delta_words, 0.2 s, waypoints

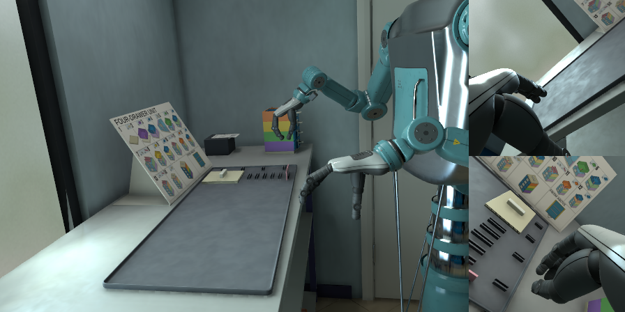R 155 265 1325, -2 100 1, -96 -3 26, 9, tips 15 35 125, 21 58 125, 4 59 125. L 170 302 741, -42 91 1, 91 42 -3, 96, tips 15 12 123, 21 -106 124, 4 -106 125. Base. Camera 1184, -2 23 97, 100 9 0

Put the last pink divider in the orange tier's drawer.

R left 7 down 25 near 48 ccw 1 tipright 1t500500500i500499500m500500500 L right 0 tipaway 0 B500500500
